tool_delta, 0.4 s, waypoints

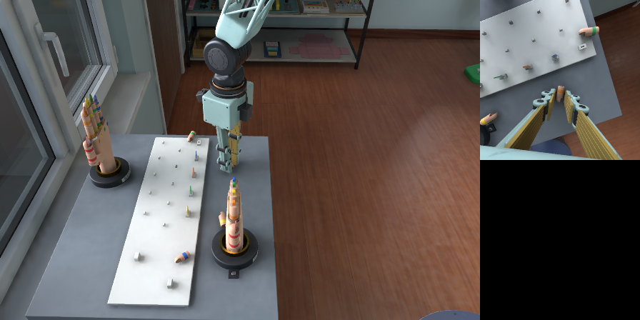R -26 739 806, 0 100 1, 49 0 87, 26. Base. Camera 1544, 0 67 74, 100 -1 0

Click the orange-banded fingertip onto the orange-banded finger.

R500500500500500500474
